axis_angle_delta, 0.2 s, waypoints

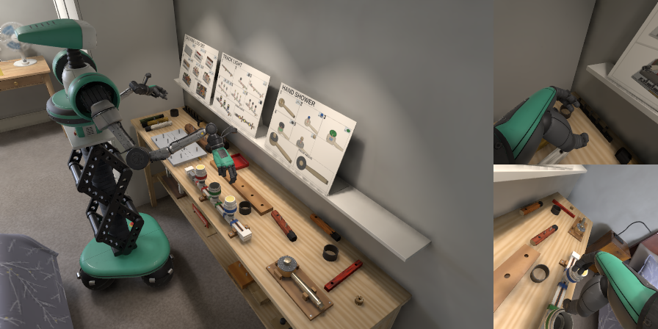R 411 -594 196, 0 -1 -100, -2 -100 1, 56, tips 14 11 124, 24 82 125, 7 83 125, -9 39 63, -21 40 57. L 500 342 213, 72 -28 -64, -36 -93 -1, 52, tips 15 -13 124, 24 -81 125, 6 -80 125, -10 -41 66, -21 -39 60. Base. Camera -176 -1620 1096, 45 68 -58, 83 -55 1

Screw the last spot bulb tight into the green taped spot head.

right position: 2.2 4.8 -0.2; rotation: 0.10 0.02 0.99 7.0; gripper: 5.6; thumb: 0.0 0.0 0.0; index: 0.0 0.0 0.0; middle: 0.0 0.0 0.0; ring: 0.0 0.0 0.1; little: 0.0 0.0 0.0
left position: 0.0 0.0 0.0; thumb: 0.0 0.0 0.0; index: 0.0 -0.1 0.0; middle: 0.0 -0.1 0.0; ring: 0.0 0.0 0.0; little: 0.0 0.0 0.0
base: 0.0 0.0 0.0
